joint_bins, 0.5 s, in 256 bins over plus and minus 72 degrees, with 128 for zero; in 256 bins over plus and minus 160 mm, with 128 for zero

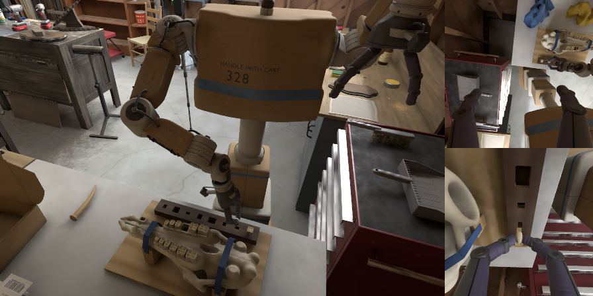R joints 57 13 -90 87 -58 -28 -20, 322 -17 89, 6 33 -94, -98 17 0, 7, tips 0 -12 146, 0 12 146. L joints 158 15 -130 91 -81 64 -123, 341 229 575, 0 0 -100, 0 -100 0, 126, tips 0 75 146, 0 -74 147. Torso joints 698. Base. Camera 858 -9 806, -78 -9 -62, -15 99 3

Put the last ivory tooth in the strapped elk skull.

145 153 139 157 108 143 142 0 128 134 125 128 119 123 128 128 128 128 128 128 128 255 128 128 128 128 128 128 128 128 128 128
